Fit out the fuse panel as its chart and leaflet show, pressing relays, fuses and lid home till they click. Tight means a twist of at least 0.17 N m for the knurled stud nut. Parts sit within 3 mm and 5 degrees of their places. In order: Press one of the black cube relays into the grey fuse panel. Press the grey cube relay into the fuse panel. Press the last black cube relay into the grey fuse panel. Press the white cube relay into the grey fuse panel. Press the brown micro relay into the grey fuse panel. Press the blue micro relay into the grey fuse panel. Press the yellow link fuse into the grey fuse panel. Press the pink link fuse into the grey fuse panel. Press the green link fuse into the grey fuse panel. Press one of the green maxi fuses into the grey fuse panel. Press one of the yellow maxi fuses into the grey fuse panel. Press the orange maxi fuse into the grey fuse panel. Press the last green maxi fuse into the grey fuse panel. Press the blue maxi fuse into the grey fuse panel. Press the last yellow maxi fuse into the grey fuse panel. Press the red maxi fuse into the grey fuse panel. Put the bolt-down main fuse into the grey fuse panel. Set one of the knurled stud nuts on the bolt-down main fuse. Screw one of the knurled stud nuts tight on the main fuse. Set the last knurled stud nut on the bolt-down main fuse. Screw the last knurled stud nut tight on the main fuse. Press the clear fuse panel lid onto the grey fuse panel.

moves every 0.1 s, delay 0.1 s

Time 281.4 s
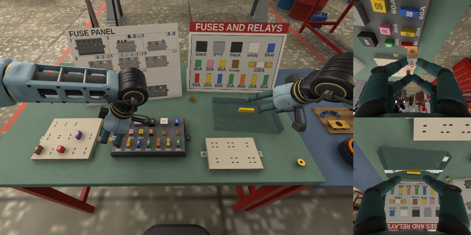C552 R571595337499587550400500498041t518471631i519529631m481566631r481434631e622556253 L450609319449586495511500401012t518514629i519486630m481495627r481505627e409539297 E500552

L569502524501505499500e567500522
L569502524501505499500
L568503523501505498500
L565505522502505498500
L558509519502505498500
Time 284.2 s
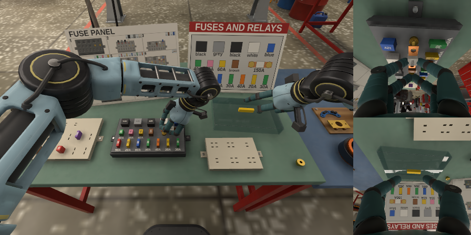C552 R570595337499587550400500498041t518471631i519529631m481566631r481434631e622556253 L488617332451587500504502400013t518516630i519486630m481494627r481506627e447547304 E500552

L499505499i498518491
Li497518491
Li497518491
Li497518491
Li497518491
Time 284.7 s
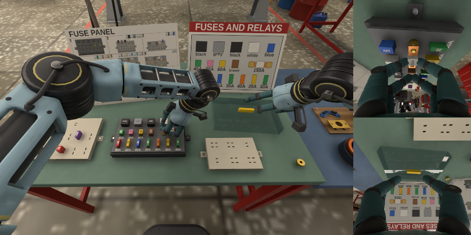C552 R570595337499587550400500498041t518471631i519529631m481566631r481434631e622556253 L488619332451587500504502400013t518516630i519486630m481494627r481506627e447548304 E500552

Li497518491
Li497518491
L499502499499500499500t501488495i497518491
L498505499499500498500i497518491
L498507499i497518491
L499508499i497518491
L499507499i497518492
L499505499i497518492
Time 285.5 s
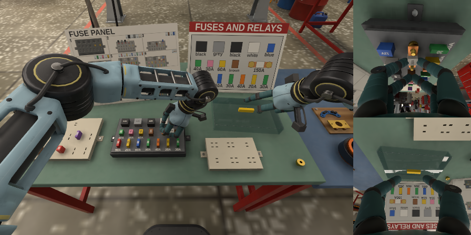C552 R571595337499587550400500498041t518471631i519529631m481566631r481434631e622556253 L488621332452588499504501400013t519516630i519486630m481494627r481506627e447549304 E500552

Li497518492
Li497518492
Lt500486495i497523489m500513493r500487493
Lt500483493i497527486m500517490r500483490
Lt500480491i498530482m500521487r500480487
Lt500478489i498533479m500524483r500477484
Rt500502500i500498500m500488500r500512500 Lt500488495i499518491m500513493r500488493
Lt500501500i500499500m500499500r500501500
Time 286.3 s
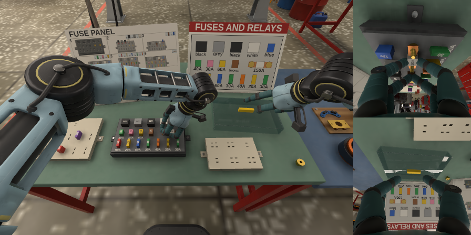C552 R570595337499587550400500498041t518472631i519528631m481564632r481436632e622556253 L488622332452588499504501400013t519515630i519486630m481495627r481505627e447550304 E500552

Lt500503500i500498500m500497500r500502500
Rm500491499r500509499 Lt500504500i500496500m500496500r500504500
Rm500490499r500510499
Rm500489499r500511499 L499500499i500498500r500502500
Rm500489500r500511500 Lm500497500r500502500
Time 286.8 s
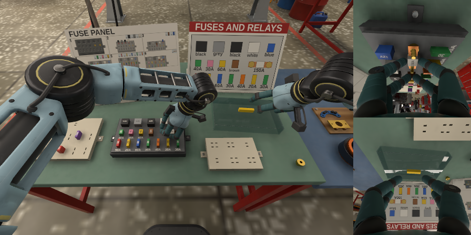C552 R570595337499587550400500498038t518473631i519527631m481547631r481453631e622556253 L488622332452588499504501400021t519519630i519482630m481491627r481509627e447550304 E500552

Rm500488500r500512500
Rm500487500r500513500 Lm500498501r500501501
Rm500488500r500512500
Rt500501500i500498500m500499500r500501500 Lt500500501
Rt500509498i500487497m500490498r500510498
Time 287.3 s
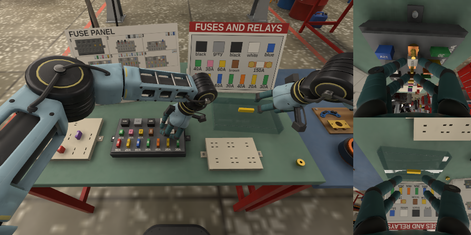C552 R570595337499587550400500498037t518473631i519527631m481532631r481468631e622556253 L488622332452588499504501400021t519519630i519482630m481488628r481511628e447550304 E500552

Rt501500500i500500501m500495500r500505500
Ri500503500
Ri500506501 Lt500501500
hold
L499494499
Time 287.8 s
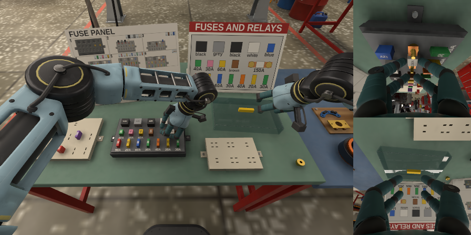C552 R570595337499587550400500498036t519474631i519526631m481527631r481473631e622556253 L488622332452588499504501400021t519519630i519482630m481488628r481511628e447550304 E500552

L499482499
L491471499500499500500t500499500m500497500r500503500
L476464500500497500500t500500501i500499501m500495502r500506502
L458466501499494500500i500498501m500493502r500508502
L443472502499492501500t500501500m500494502r500507502
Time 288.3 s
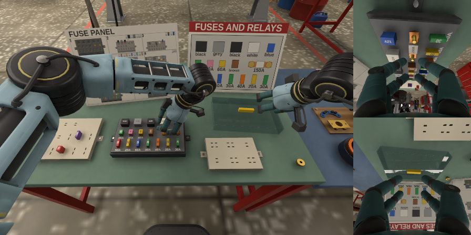C552 R570595337499587550400500498036t519473631i519526631m481527631r481473631e622556253 L483612332453588498507501400022t519520631i519481631m481484630r481515629e440544304 E500552

L434478503499491501500
L430482503499491501500r500503501
L428484503499491501500m500498501
L428485503499491502500
L427485503499491502500i500499500e451490481
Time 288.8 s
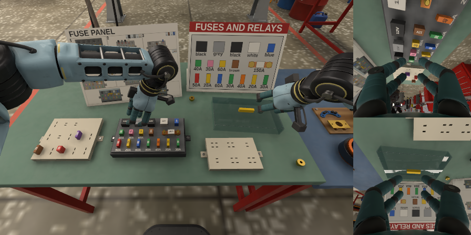C552 R571595337499587550400500498036t519473631i519526631m481527631r481473631e622556253 L456605333453588492518501402024t519520631i519480631m481480631r481520631e418539300 E500552

L427485503499490502500
L428485503499490501500
L430486502499491501500
L436487502499492501500
L445489502499493502500
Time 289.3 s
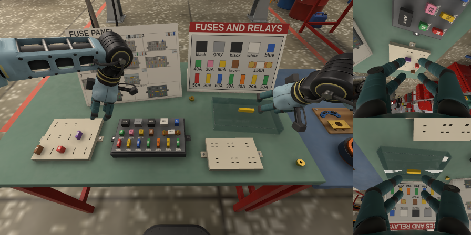C552 R571595337499587550400500498036t519473631i519526631m481527631r481473631e623556253 L429599335454587485530500405025t519520631i519479631m481479631r481520631e400536291 E500552

L459492501
L476495500500497501500
hold
hold
L499499499
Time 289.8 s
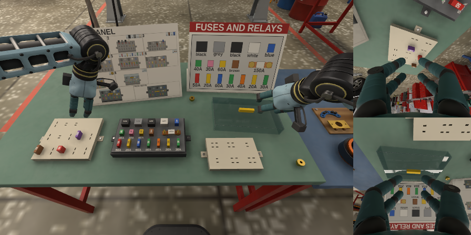C552 R571595337499587550400500498036t519473631i519526631m481527631r481473631e623556253 L419597335453587483535500406025t519520631i519479631m481479631r481520631e395536287 E500552

hold
B501501500
B506507501
B514518501
B520526502
B520525502
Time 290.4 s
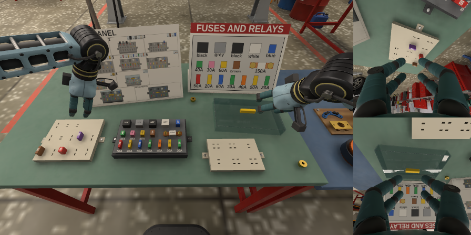C551 R570595337499587550400500498036t519473631i519526631m481527631r481473631e619557257 L418596336453586483535500406025t519520631i519479631m481479631r481520631e392537290 E500552

B513515502
hold
hold
hold
hold
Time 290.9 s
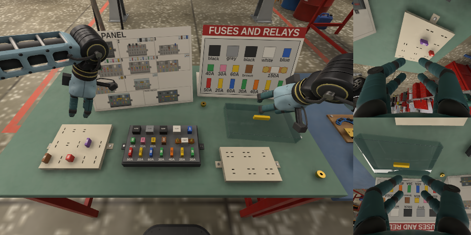C552 R571595337499587550400500498036t519473631i519526631m481527631r481473631e622556253 L419596335453587483535500406025t519520631i519479631m481479631r481520631e394536288 E500552

hold
hold
hold
hold
hold
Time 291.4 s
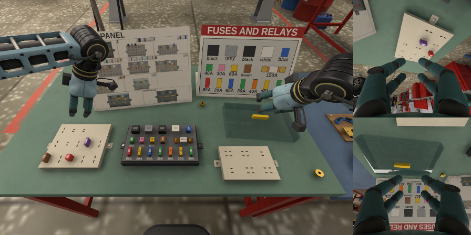C552 R571595337499587550400500498036t519473631i519526631m481527631r481473631e623556253 L419597335453587483535500406025t519520631i519479631m481479631r481520631e396536287 E500552

hold
hold
hold
hold
R492502506500495500500
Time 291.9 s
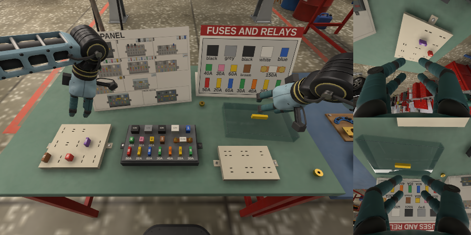C552 R571595337499587550400500498036t519473631i519526631m481527631r481473631e623556253 L419597335453587483535500406025t519520631i519479631m481479631r481520631e396536287 E500552

R484505514499490500500
R474509523498485500500
R468510528498481500500
R465511530499479499500
R463511531499478499500
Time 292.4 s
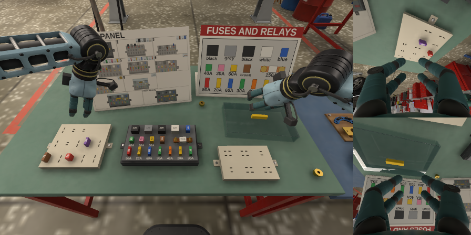C552 R563598344491588547402500482036t519473631i519526631m481527631r481473631e618561264 L419597335453587483535500406025t519520631i519479631m481479631r481520631e395536287 E500552

R463511531499478499500
R463512531499478499500
R463512532499478499500
R463512532499478499500
R463512531499478499500
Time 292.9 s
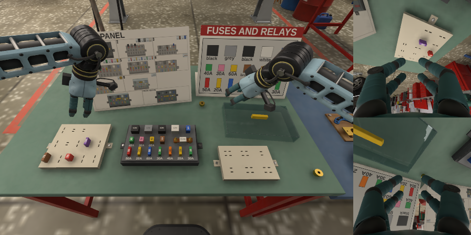C552 R548603357479589540412500453036t519473631i519526631m481527631r481473631e608567279 L419597335453587483535500406025t519520631i519479631m481479631r481520631e395536287 E500552

R463512531499478499500
R464512530499478499500
R464512531499478499500
R464512530500478499500
R465514529500479498500
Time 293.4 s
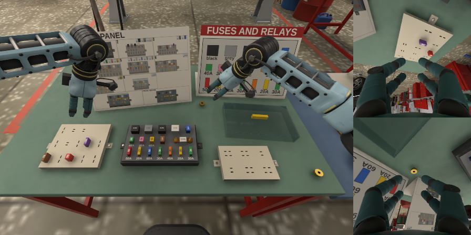C552 R532609370468591528432499426036t519473631i519526631m481527631r481473631e592569292 L419597335453587483535500406025t519520631i519479631m481479631r481520631e395536287 E500552

R470521525500480498500
R476528520500483498500
R485533512
R493532505501494499500
R498523501
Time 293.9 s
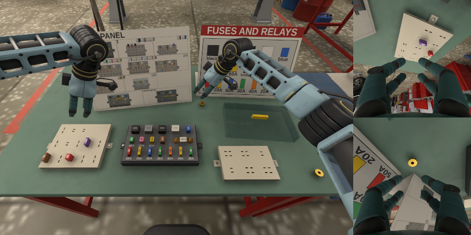C552 R523618378465592520449499414036t519473631i519526631m481527631r481473631e578570298 L419597335453587483535500406025t519520631i519479631m481479631r481520631e396536287 E500552

hold
R501504499
hold
hold
hold
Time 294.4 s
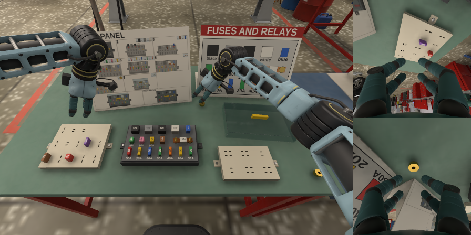C552 R523623378465592520450500413036t519473631i519526631m481527631r481473631e577572298 L419597335453587483535500406025t519520631i519479631m481479631r481520631e396536287 E500552

hold
hold
R502499498
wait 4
R500505497500500501500
R500510496
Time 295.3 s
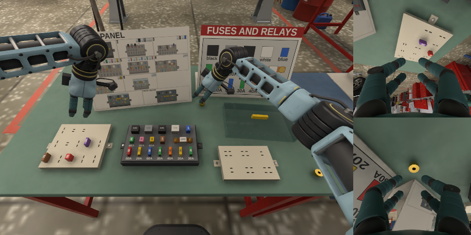C552 R523623378465592520450500413036t519473631i519526631m481527631r481473631e578572298 L419597335453587483535500406025t519520631i519479631m481479631r481520631e396536287 E500552

R500515495
R501517496
R501517497
R501516498
R500511498
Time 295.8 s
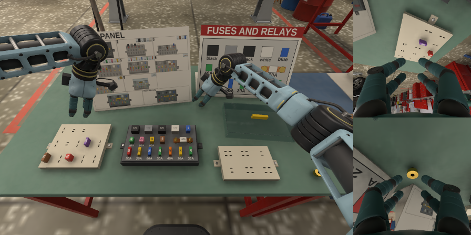C552 R523629377465591520450499413036t519473631i519526631m481527631r481473631e577575297 L419597335453587483535500406025t519520631i519479631m481479631r481520631e396536287 E500552

hold
hold
hold
hold
Rt499511500i500489500m500488500r500512500
hold
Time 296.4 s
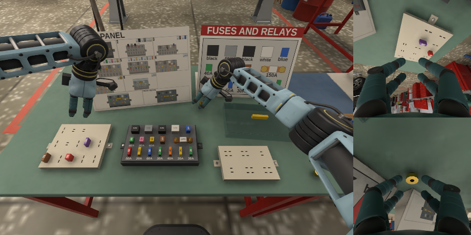C552 R523631377465591520450500413036t519474631i519526631m481527631r481473631e577575297 L419597335453587483535500406025t519520631i519479631m481479631r481520631e396536287 E500552

Rt500512500i500488500m500488500r500512500
Rt500506498i500490497m500490497r500510497
Rt500516492i500474487m500477488r500523488
Rt500526485i500460474m500466477r500534477
R500493499t500527485i500459472m500470478r500530478
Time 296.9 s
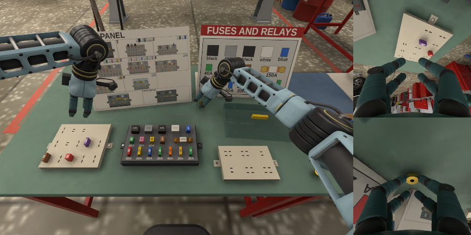C552 R523631377465591520450500413018t518483630i519517631m481506627r481494627e577575297 L419597335453587483535500406025t519520631i519479631m481479631r481520631e396536287 E500552

R500482499t500521490i500468481m500478486r500522486
R500466499t500508498i500487494m500485493r500515493
R500451499500498501500t500510496i500483491m500481490r500519490
R495448489500495501500t500494504i500505504m500504503r500496503
R485456473500490500500t500503499i500492497m500490496r500510496
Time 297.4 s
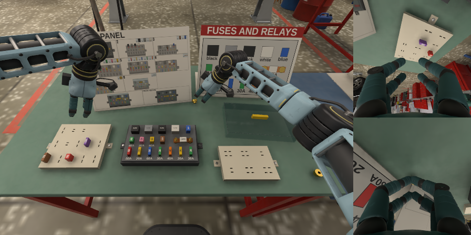C552 R523621377464591520450500413000t519493627i519504626m481505627r481495627e579571298 L419597335453587483535500406025t519520631i519479631m481479631r481520631e396536287 E500552

R479471463499488500500t500498502i500501502m500500501r500500501
R484485469t500496503i500508504m500507503r500493503
R491494482r500493503
Ri500507502
Rt500499500
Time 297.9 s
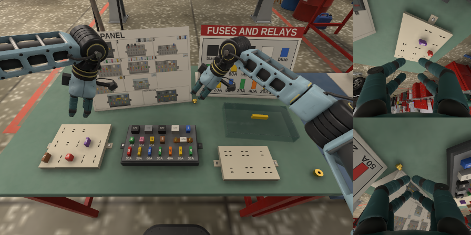C552 R518611367462591516460499408007t519488631i519511631m481511630r481489631e583569297 L419597335453587483535500406025t519520631i519479631m481479631r481520631e396536287 E500552

R500500498500499500500
hold
hold
R500499499500501500500t500501500i500499500m500499500r500501500
R501501501501506503500t500505500i500495500m500495500r500505500
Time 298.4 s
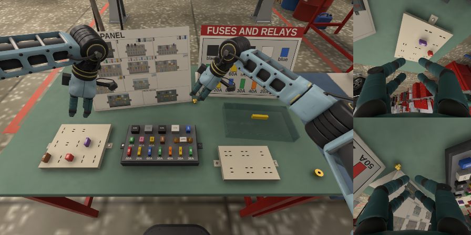C552 R517611367462591515461499408009t519487631i519513631m481513631r481487631e583569297 L419597335453587483535500406025t519520631i519479631m481479631r481520631e396536287 E500552

R501502504503511505500
R501504505504515507500t500505500i500495500m500495500r500505500
R501503506505517508500t500505500i500495500m500495500r500505500
R501504506505518508500t500501500i500499500m500499500r500502500
R501504506506519508500t500508496i500488494m500488494r500513494
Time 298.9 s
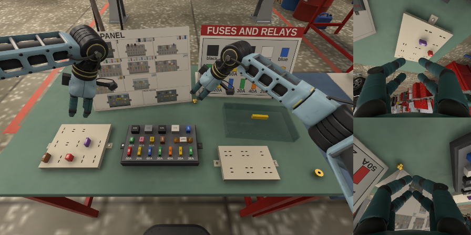C552 R517612369459588525446499416000t519493631i519507631m481507631r481493631e587572294 L419597335453587483535500406025t519520631i519479631m481479631r481520631e395536287 E500552

R501504506506519508500t500518490i500473484m500473484r500527484
R501504506507518508500t500521488i500469480m500469480r500530480
R501504506507518507500t500513493i500479488m500479488r500521488
R500504505507518506500t500506497i500489494m500489494r500511494
R500505505507518506500t500500499i500498499m500498499r500502499
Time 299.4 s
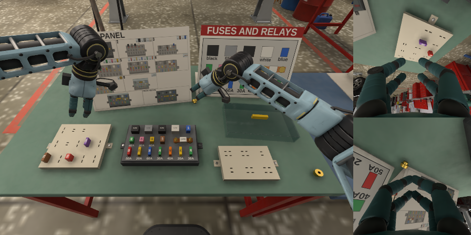C552 R518614373459581543427499432000t519495630i519505630m481505630r481495631e590576291 L419597335453587483535500406025t519520631i519479631m481479631r481520631e395536287 E500552

R501505505508518506500m500498499
R501505505508518505500t500501499r500502498
R501505504509519505500
R500505504509519504500m500497498
R499505504509518504500
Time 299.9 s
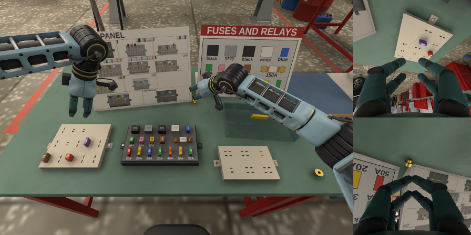C552 R518616376467572561412500453000t519493630i519506631m481506631r481493630e591581288 L419597335453587483535500406025t519520631i519479631m481479631r481520631e396536287 E500552

R500506504509518503500
R500505504509518503500
R500505504510519502500t500501500e487513500
R499506505509518502500e488505504
R499508508507514501500e489496509
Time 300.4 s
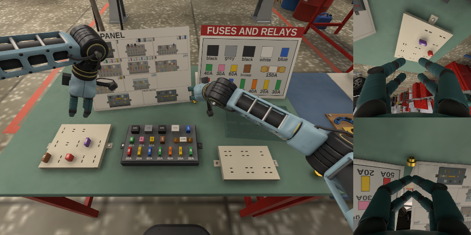C552 R518618378482563575403500476000t519493630i519506631m481506630r481493630e587586288 L419597335453587483535500406025t519520631i519479631m481479631r481520631e396536287 E500552

R499511511505509501500t500502499e490490511
R500509510e493491509
hold
hold
hold
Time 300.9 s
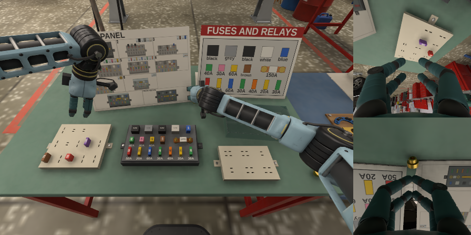C552 R518622382489559580401500487000t519493630i519506631m481506630r481493630e585583290 L419597335453587483535500406025t519520631i519479631m481479631r481520631e396536287 E500552

hold
R500503502
R499508505e495497504
R499511505e495495505
R500511502e497493505
R501507499e499494503
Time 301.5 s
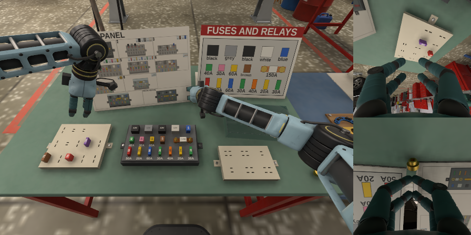C552 R518624383489559580401500487000t519493630i519506631m481506630r481493630e583582292 L419597335453587483535500406025t519520631i519479631m481479631r481520631e396536287 E500552

R501504496e501494502
R501501494e503495501
R501500492e504495501
R502500492e504494501
R502500492t500510495i500485492m500485492r500515492e504494501
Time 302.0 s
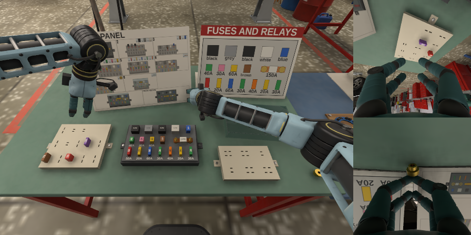C552 R518626382489558580401500487000t519493630i519506631m481506630r481493630e585580292 L419597335453587483535500406025t519520631i519479631m481479631r481520631e396536287 E500552

R501500492t500513494i500480489m500481490r500520490e503494501
R501499492t500513494m500481490e503494501
R501499492t500515492i500477486m500478487r500523487e503494501
R501498493t500518490i500473483m500474483r500527483e503495501
R501492493t500520488i500470479m500470479r500530479e504493501
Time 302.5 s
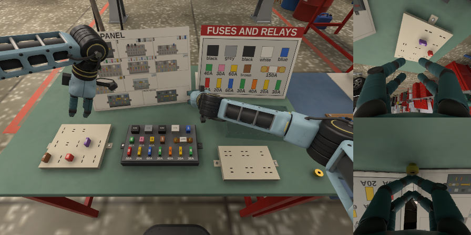C552 R518626379489558580401500486000t519495629i519505630m481505630r481495630e587578292 L419597335453587483535500406025t519520631i519479631m481479631r481520631e396536287 E500552

R501485493t500523486i500466475m500466475r500534475
R501486495t500525484i500464471m500464471r500536471
R501491496t500525483i500463469m500464470r500536469
Rt500520487i500469476m500470477r500530476
R500498499t500513492i500477485m500477485r500523485
